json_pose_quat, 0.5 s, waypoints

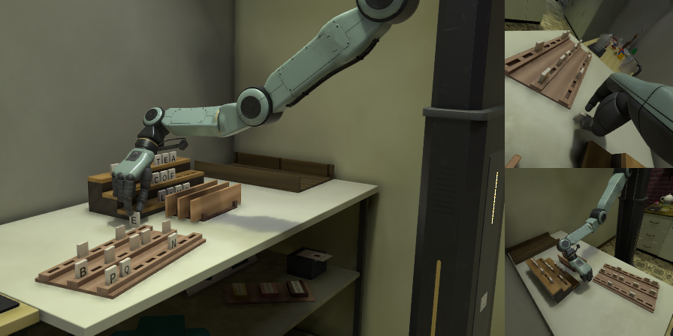R 687 210 54, -1 6 -100, -14 99 6, 7, tips 19 38 148, 21 75 150, 8 54 80, -13 49 74. Base. Camera -456 1198 477, 59 -78 -20, -80 -60 1
{"arm": {"position": [0.687, 0.210, 0.054], "rotation": [0.005, 0.072, -0.997, -0.030], "gripper": 0.007, "thumb": [0.019, 0.038, 0.148], "index": [0.021, 0.075, 0.150], "middle": [0.008, 0.054, 0.080], "ring": [-0.013, 0.049, 0.074]}, "base": [0.000, 0.000, 0.000]}

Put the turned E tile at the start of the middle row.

{"arm": {"position": [0.679, 0.210, 0.069], "rotation": [0.000, -0.127, -0.992, 0.002], "thumb": [0.019, 0.037, 0.148], "middle": [0.008, 0.052, 0.086], "ring": [-0.013, 0.048, 0.080]}}
